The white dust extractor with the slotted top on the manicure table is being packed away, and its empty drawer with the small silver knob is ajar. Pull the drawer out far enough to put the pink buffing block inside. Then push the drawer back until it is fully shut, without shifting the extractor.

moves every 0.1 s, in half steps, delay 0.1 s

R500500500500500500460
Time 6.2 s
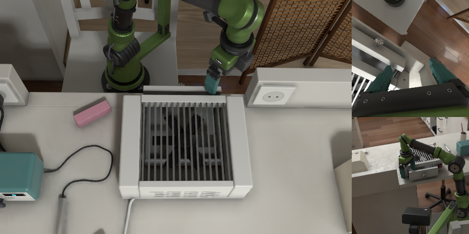C563 R535693373500600500570500572094e476660418

R496500501499506498460
R489498504497516497460
R481496505494524496460
R477496507493530494471
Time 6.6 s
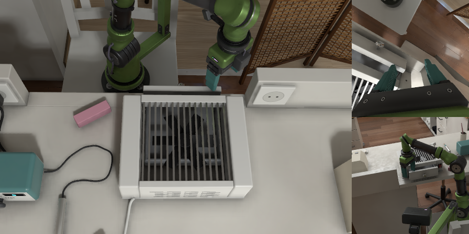C563 R534693374501600498575500566064e475660419

R473494508492534495500
R473494508492534495500
R473494508492534495500
R472494506490534497500
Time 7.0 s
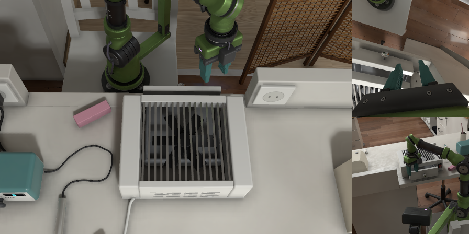C563 R528692376505600491589500546042e468660424

R470496505490534497500
R466500507490534497500
R458502503490534497500
R449506500489534498500
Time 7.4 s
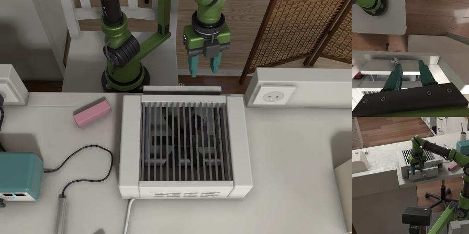C563 R521692377504598483598500521042e461660430

R447510497489528500500
R452512497491522499500
R466508496496514500500
R484504498
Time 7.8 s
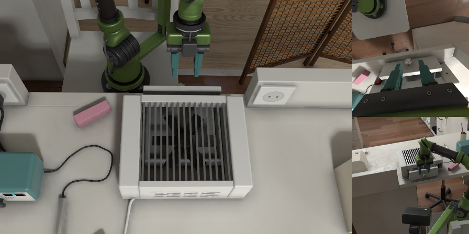C563 R511694376501597475600499502042e453662437

hold
hold
R502502499
R502520495
R503538490
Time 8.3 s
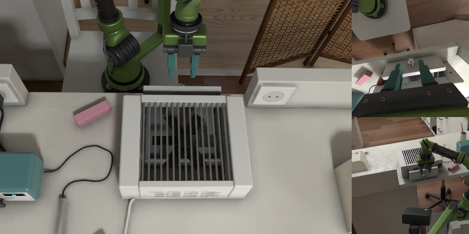C563 R510694376500597476600500501042e453662438

R500542489
R500538489
R501532491
R500526494
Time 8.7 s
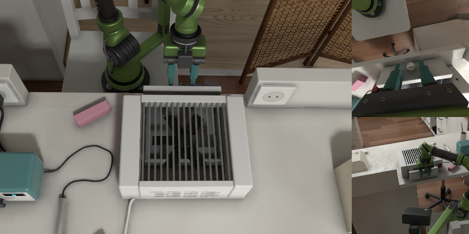C563 R510702374500597476600500501042e452662438

R499516496
hold
hold
R501498502500500500494
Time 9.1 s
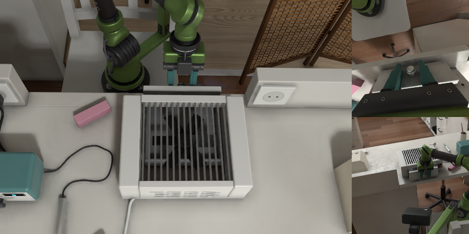C563 R510706373500597476600500501042e452662438

hold
hold
hold
R499500498500500500494
hold
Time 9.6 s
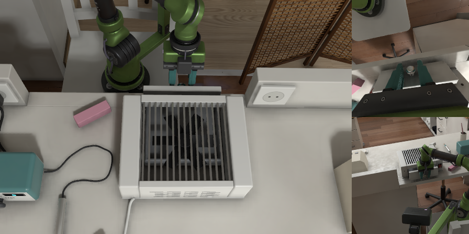C563 R510706373500597476600500501036e452662438

R500500500500500500494
hold
R500500500500500500494
hold
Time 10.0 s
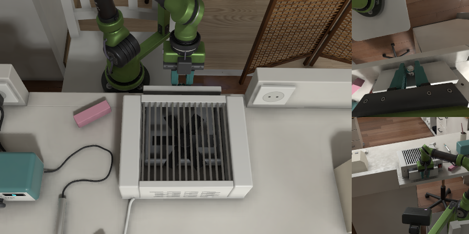C563 R510706373500597476600500501024e452662438

R500500500500500500494
hold
R501500502
R501500519
R501500540
R499500558
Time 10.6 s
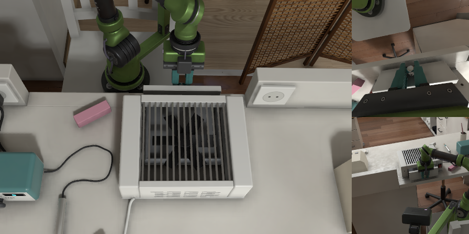C563 R510706374500597475600500501021e452662439

R499500569
R500500573
R501500568
R501500553
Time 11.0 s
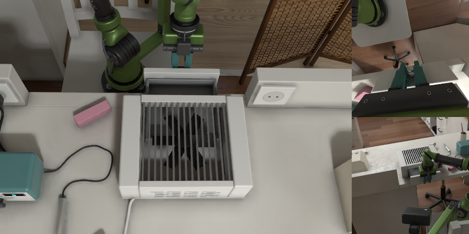C563 R510706388500597475600500501021e445665444

R501500536
R501500519
hold
R501500502
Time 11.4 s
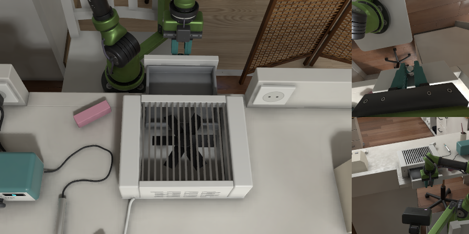C563 R510706396500597475600500501021e442666446

R501500502500498500500
R500500500500498500525
hold
hold
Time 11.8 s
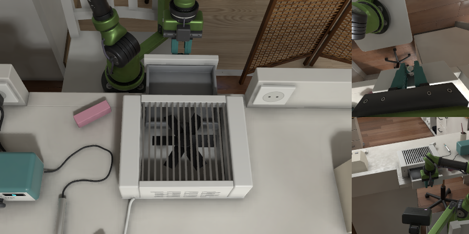C563 R510706396500597475600500501021e442667446

hold
hold
hold
R501496502
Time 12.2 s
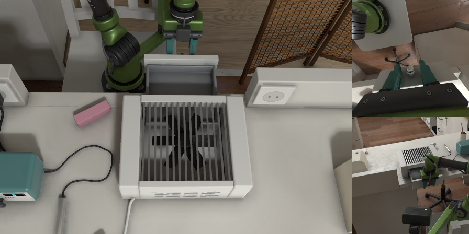C563 R510706396500597475600500502046e442666446

R501472508
R499446513
R494436511500504500500
R484442502500508500500
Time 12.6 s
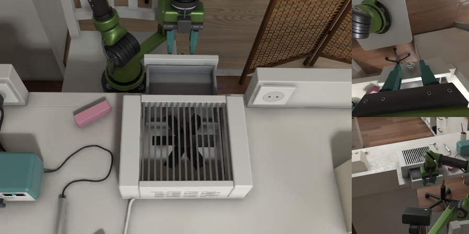C563 R509698398500597475600500501046e443666446

R464460484500518500500
R444476466500528500500
R432486456502534499500
R428492453502536499500
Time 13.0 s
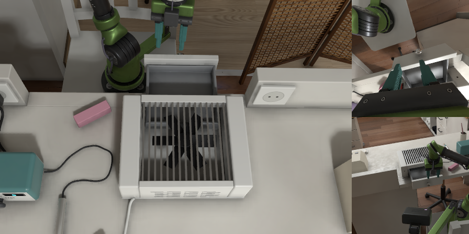C563 R500690393497597476599500486046e444666447

R427496451503536501500
R427500451503536501500
R429504450504536499500e507496497
R429506450504536499500e508494493
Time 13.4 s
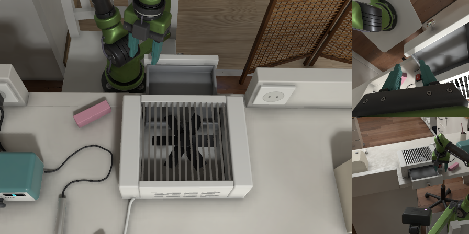C563 R485690383491598480591500459046e445667449

R429508450504536499500
R429510450504536499500
R431512449505536496500
R434512446505534496500
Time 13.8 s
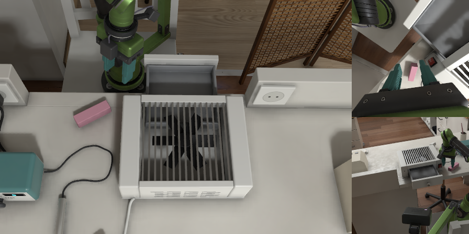C563 R469692372489598486577500436046e448665447

R441516441505534496500
R448520438504534494500
R460520445504528494500
R475518456502518495500
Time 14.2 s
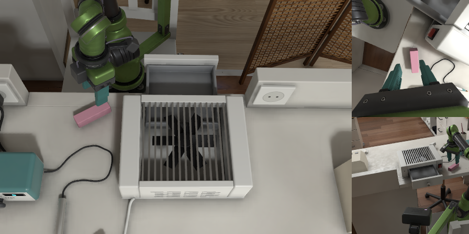C563 R457695359490599493558500419046e455662439

R489510476501510497500
R497502493
hold
R500500500
R500504500
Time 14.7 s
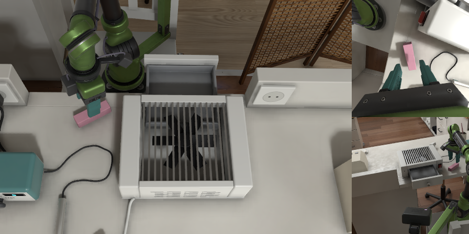C563 R455697355492600495553500415046e458660433

R505524502
R508544503
R505546502
R502540499
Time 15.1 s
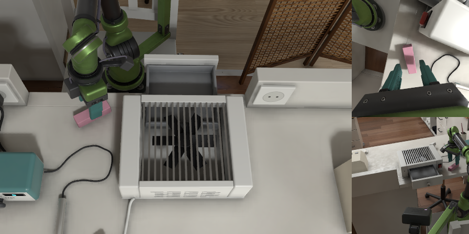C563 R455702355492600495553500415046e457661434

R500534500
R498530501
R498518501
hold
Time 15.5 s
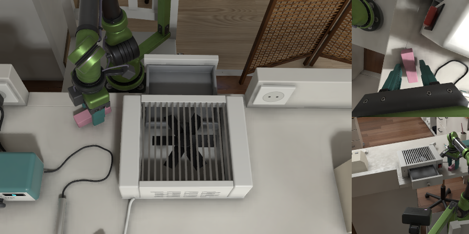C563 R455710355492600495553500415046e456661436

hold
R500500500500500500496
hold
hold
hold
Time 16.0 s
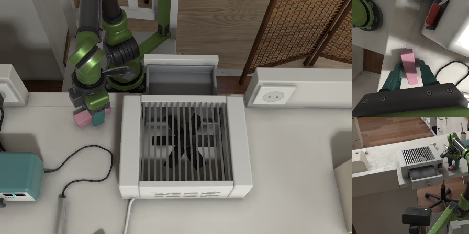C563 R455711355492600495553500415043e456661436

R500500500500500500496
hold
R500500500500500500496
hold
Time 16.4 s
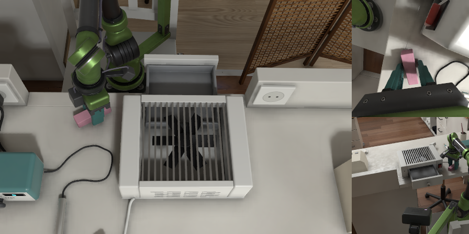C563 R455711355492600495553500415034e456661436

R500500500500500500496
hold
R500500500500500500496
hold
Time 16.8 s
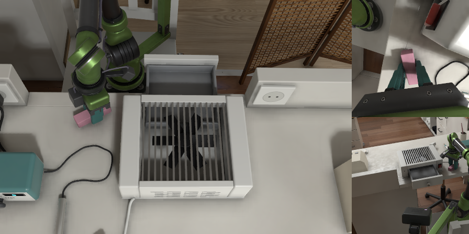C563 R455711355492600495553500415026e456661436

R500500500500500500496
hold
R500496500
R500474500
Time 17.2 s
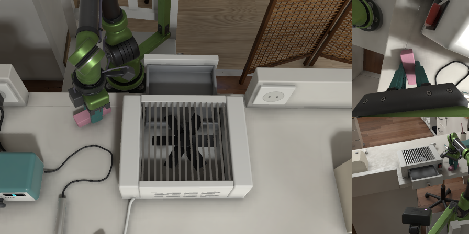C563 R455711355492600495553500415025e456661436

R500450500
R500442500
R500450500
R502470499
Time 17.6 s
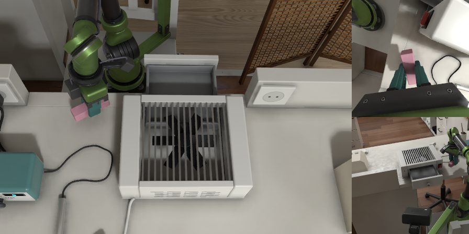C563 R455701355492600494553500415025e457661435

R502490499
hold
hold
R518492523500488500500
R539482545500476500500
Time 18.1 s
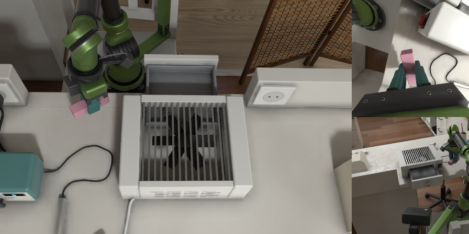C563 R455698355492600495553500415025e458660434

R555474558502468499500
R561472564503464501500
R566474560503462501500e471510524
R567476551502460499500
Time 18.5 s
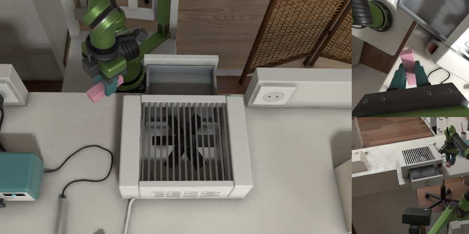C563 R466693367492599493571501429025e453663442

R568480538502460499500
R568482525502462499500
R569486512501460497500
R570490503499460498500
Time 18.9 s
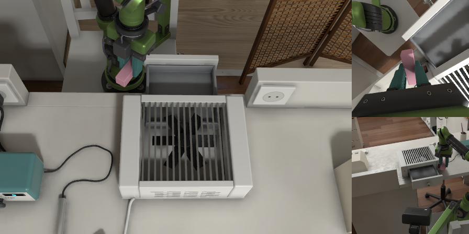C563 R481689376494600492588501453025e450663442

R569492497498462501500
R571494494499462498500
R570500492499462498500
R568510493499464498500
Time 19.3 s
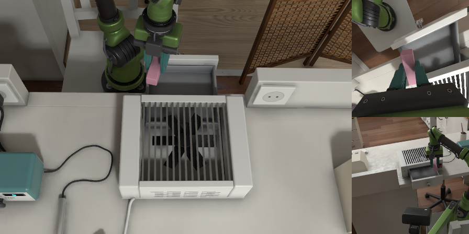C563 R496687375497600491598501480025e453661436

R555534492499474498500
R539558491499484498500
R525568493
R517562494500498500500
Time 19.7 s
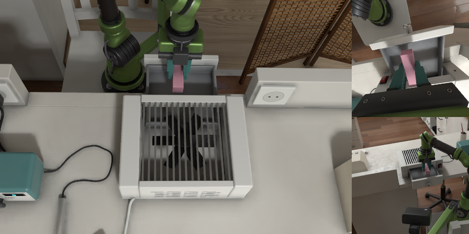C563 R508694374500600490600500501025e456661433

R507548495
R502532499500500500517
R500516500
R500504500
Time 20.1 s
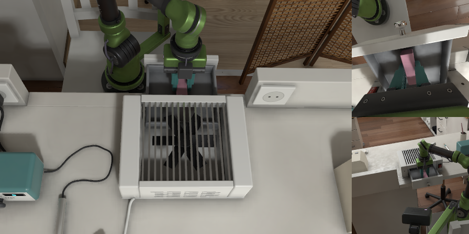C563 R510705373500600490600500502025e456661433

hold
hold
hold
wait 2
R500468500
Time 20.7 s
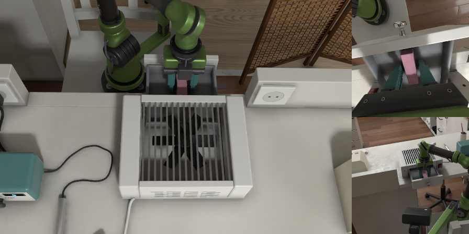C563 R510705373500600490600500502042e456661433

R499438503
R499432520498500501500
R501444540496500500500
R501464568493500498500
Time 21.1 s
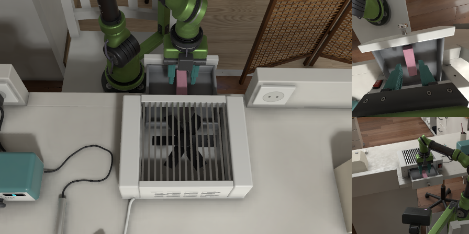C563 R510695374500599490600500501042e457660433

R499486592491500499500
R498502600490500502500
R500514588492500501500
R499536554494500500500
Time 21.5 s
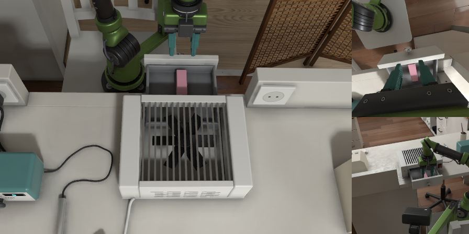C563 R510691392500599483600500501042e448663440

R499554520
R499548487
R502530465
R502514444
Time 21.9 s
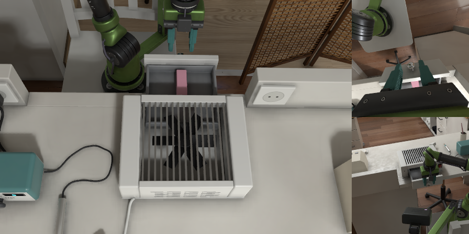C563 R509700398500598480600500501042e443666444

R501504429
R501500414
R501498408
R500500412
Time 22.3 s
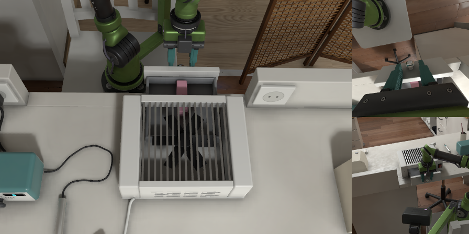C563 R510701384500598481600500502042e449663440

R500500423
R500500444
R499500464
R500500483
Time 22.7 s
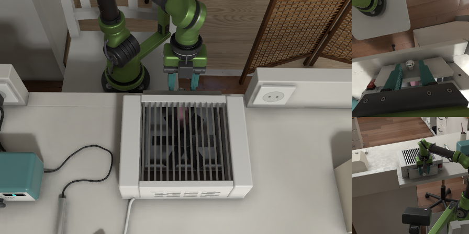C563 R510701368500598481600500501042e456661433

hold
hold
R500488523
R501472547498500501540
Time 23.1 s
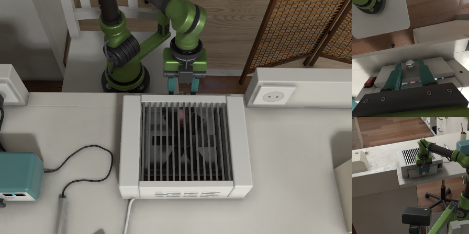C563 R510701366500598481600500501042e457660432

R501448558500500500540
R500428549500500500540
R499432537500500500540
R499448526500500500532
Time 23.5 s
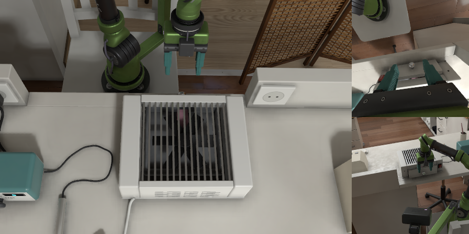C563 R510689377500598480600500502069e454661435

R501472513
hold
hold
hold
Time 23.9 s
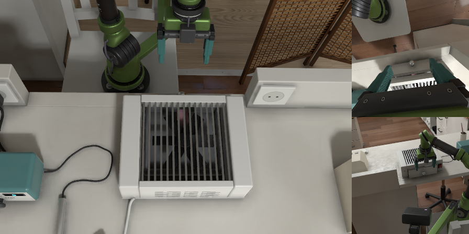C563 R510684379500598480600500502094e455661435

hold
hold
hold
hold
